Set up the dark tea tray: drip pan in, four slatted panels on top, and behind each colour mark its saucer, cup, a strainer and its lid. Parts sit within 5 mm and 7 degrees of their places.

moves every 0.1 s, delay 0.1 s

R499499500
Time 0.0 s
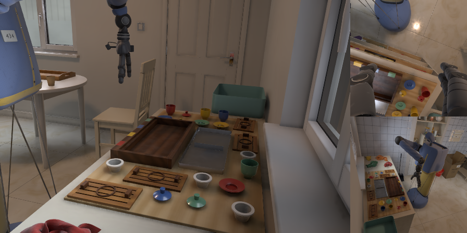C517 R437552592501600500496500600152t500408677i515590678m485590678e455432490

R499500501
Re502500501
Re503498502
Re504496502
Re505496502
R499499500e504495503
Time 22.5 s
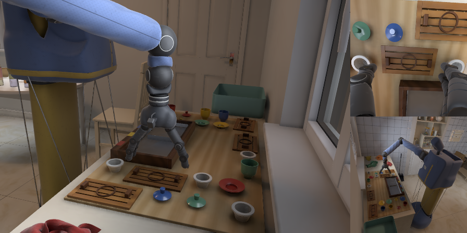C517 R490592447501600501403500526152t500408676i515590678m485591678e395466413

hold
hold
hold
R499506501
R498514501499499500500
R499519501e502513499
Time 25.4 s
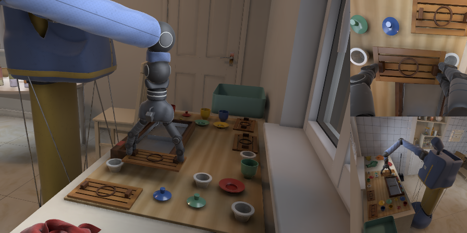C517 R487588455500600500403500526147t500414677i515584678m485584678e395469413

R486495551
R485497551501500502500
R487499545501499502500
R490504537e523498506
R493505524
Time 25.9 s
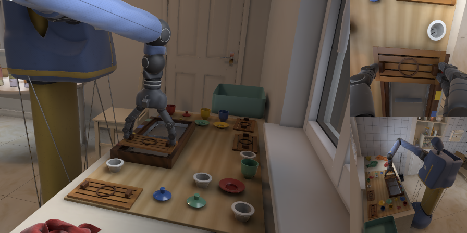C517 R480587481497600500403497525147t500414677i515584678m485584678e406467415

R497501511
hold
R499499501
hold
Rt500510502i500490503
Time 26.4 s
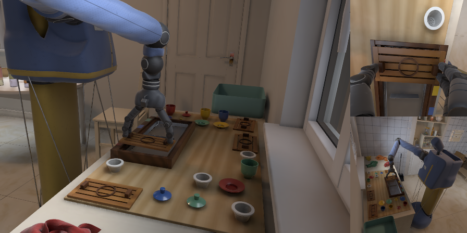C517 R478589487497600501403497524147t500414677i515584678m485584678e410466416

hold
hold
R500504501501501500500
R500509501
R500510501
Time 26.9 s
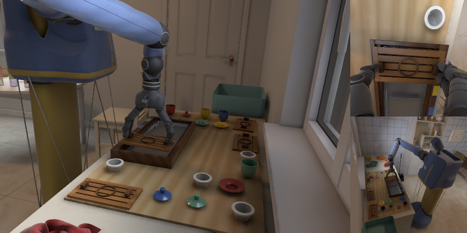C517 R479590487497600502403496525147t500414677i515584678m485584679e410467416

R500507501
R501503501500500499500
R502501501
R500501501500500497500
R498502501499500496500
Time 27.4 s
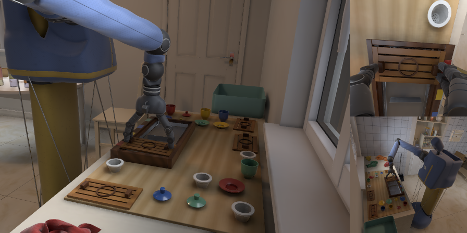C517 R480594487497600502403497525147t500414677i515584678m485584678e410468416

R497503499499500497500
R498503499
R499501500500500499500
hold
R499498501
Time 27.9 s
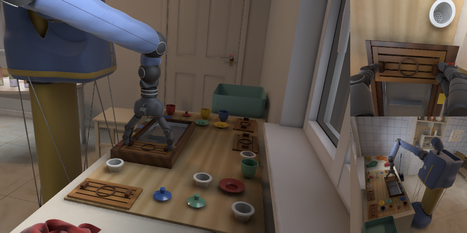C517 R479596487501600501403501525147t500414677i515584678m485584678e408470415

hold
R499499501t500507502i500492502m500495501
Rt500502501i500497501m500498501
Rt500499500i500501500m500501500
Rt500498500i500503500m500502500
Rt500497500i500504500m500504500
Rt500496500i500504500m500504500
Ri500503500m500503500
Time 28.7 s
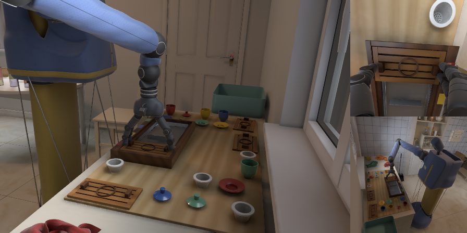C517 R479596487501600501403501525152t500409676i515589678m485589678e408470415

Rm500502500
R499497501
R499488500
R498478497
R493477484499500500500
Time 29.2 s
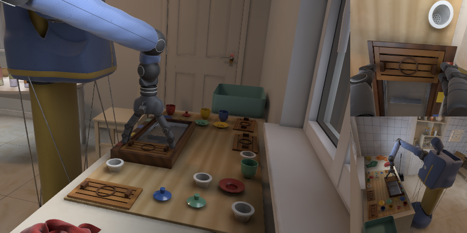C517 R479591486502600501403501525152t500408676i515590678m485591678e405469414

R487481470e461498494
R483488460
R483494456
R482499454
R483499455
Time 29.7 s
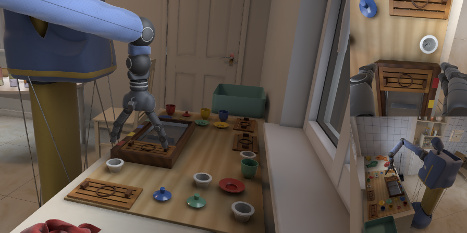C517 R471586464501600501403501525152t500408676i515590678m485591678e380471412

R482500455
R482502455
R482503455498500500500
R482503455
R482504456
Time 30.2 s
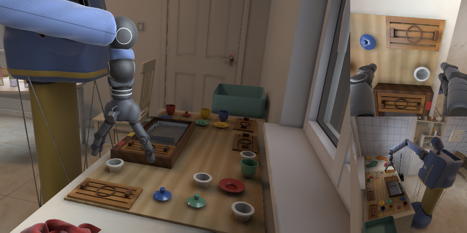C517 R462588442501600500403501524152t500408676i515590678m485591678e363476412

R484504458e476509505
R487506465e483506503
R490507474
R494505487
R497501497
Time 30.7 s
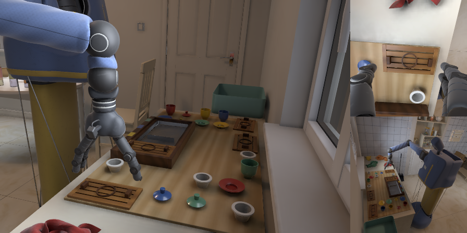C517 R455592422501600500403501525152t500408676i515590678m485591678e351479414

hold
hold
hold
R499506502499500501500
R499514502
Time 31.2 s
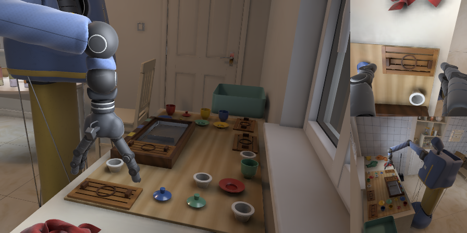C517 R455593422501600499403501525152t500408676i515590678m485591678e351479414

R500518501
R499518501
R499516501
R499511501
R499505501
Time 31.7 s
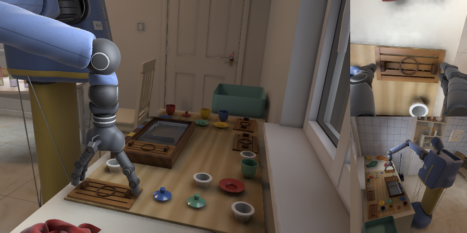C517 R455602422500600499403500525152t500408676i515590678m485591678e354479414

hold
hold
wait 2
Rt500505500i500495500m500496500
Rt500506500m500495500
Rt500505500i500495500m500495500
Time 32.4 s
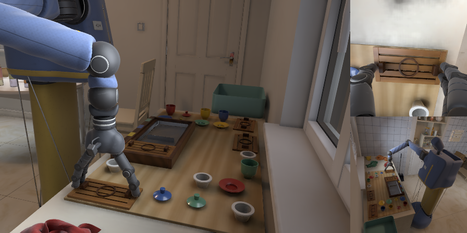C517 R455603422500600499403500525152t500411677i515587678m485588678e354479414

Rt500505500i500501500m500496500
Rt500500501i500499500m500501500
Rt500503502i500496501m500497501
Rt500507503i500492502m500493502
Rt500511503i500491502m500491502
R499497502m500493502
R500490503t500511503m500493502
R502481506
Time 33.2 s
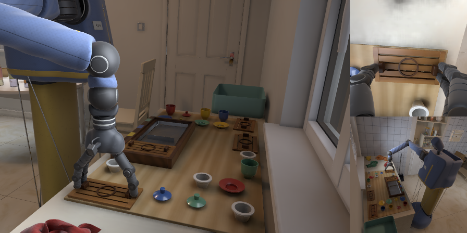C517 R455603422500600499403501525147t500414677i515584678m485584678e354479414

R505475518500500501500
R509473530
R513476541
R515481547501500501500
R516486551501500502500
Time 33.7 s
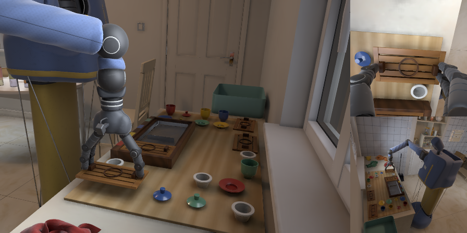C517 R460591437500600499403500525147t500414677i515584678m485584678e361476413

R517488552
R517490553
R516491552501500501500
R516491553
R517492553
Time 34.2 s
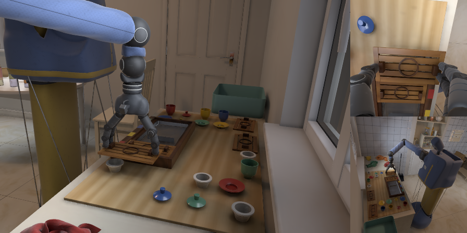C517 R468586461498600499403498525147t500414677i515584678m485584678e380474412

R517492552501500501500
R517492552
R517493552e555478511
R517494552501500501500
R517497554
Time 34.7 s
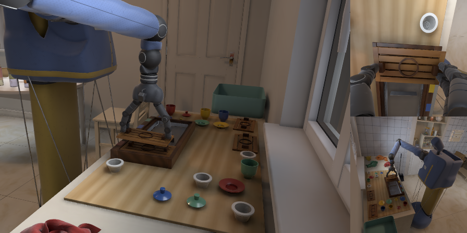C517 R478583491497600500403497525147t500414677i515584678m485584678e416466417

R516503552i500491502m500492502
R512512538e540504515
R508516525e527507512
R502511512501500500500e510505504
R499503504e499505500
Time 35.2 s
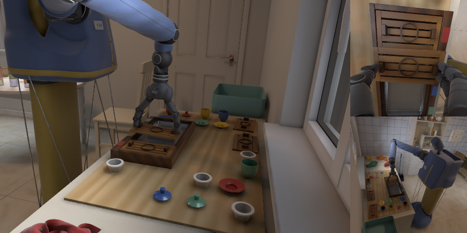C517 R485587511496600500403496525147t500414677i515584678m485584678e437466425

Re495501498
hold
hold
hold
hold
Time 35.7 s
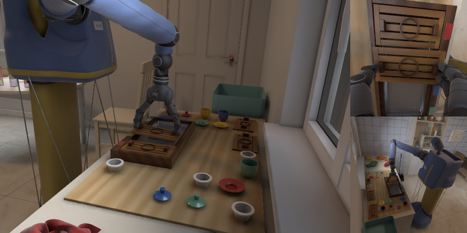C517 R485589512496600501403496525147t500414677i515584678m485584678e438467425

hold
hold
R499498501
hold
R499498501
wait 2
R499504501500500499500
R498510501501500499500
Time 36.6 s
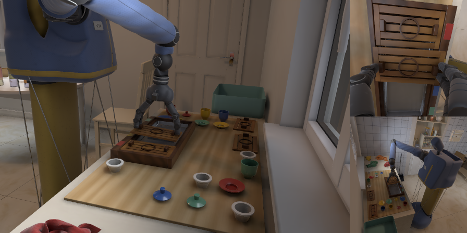C517 R485589512496600501403496525147t500414677i515584678m485584678e437467425

R498511501
R499507501
R502503501500500499500
R503501501t500509502i500491503
R500502500499500497500
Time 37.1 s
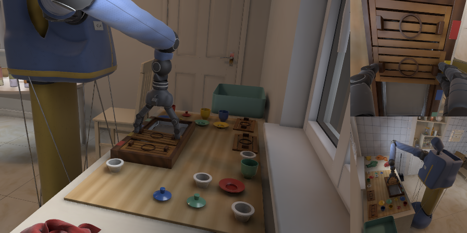C517 R486594512497600502403497525147t500414677i515584678m485584678e437470425

R498503501499500496500
R497503500499500497500
R498502499
R499501500500500499500
R499499501
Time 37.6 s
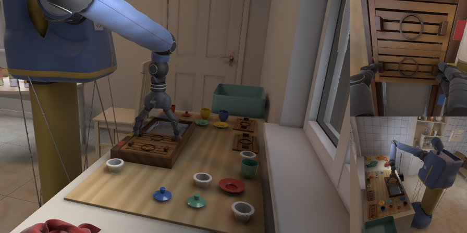C517 R485596511501600501403501525147t500414677i515584678m485584678e435472424

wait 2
Rt500507502i500493502m500495502
Rt500502501i500498501m500498501
Rt500499500i500501500m500501500
Rt500498500i500502500m500502500
Rt500497500i500503500m500503500
Rt500496500i500504500m500504500
Ri500504500m500504500
hold
